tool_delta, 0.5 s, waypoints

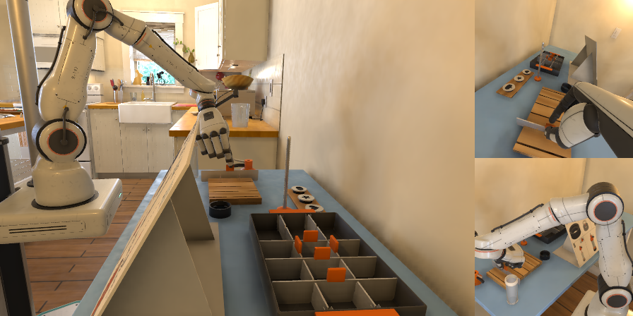R -22 251 974, 33 94 1, 1 0 -100, 1, tips 22 49 177, 22 81 179, 9 62 106, -14 57 94, -31 55 85. Camera 332, 1 24 97, 100 -2 0

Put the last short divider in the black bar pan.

R495500514500500500499t500511497i502486497m500500498r500500498l501500499
